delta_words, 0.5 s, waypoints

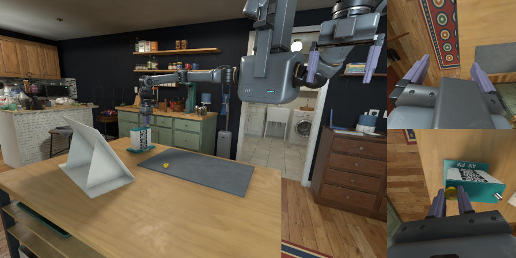R -312 261 1195, 0 100 0, -30 0 -95, 28. L 336 -38 432, 0 100 0, -73 0 69, 94. Base. Camera 432, 1 23 97, 100 -5 0

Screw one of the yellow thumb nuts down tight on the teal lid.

R right 0 ccw 34 open 15 B500500500
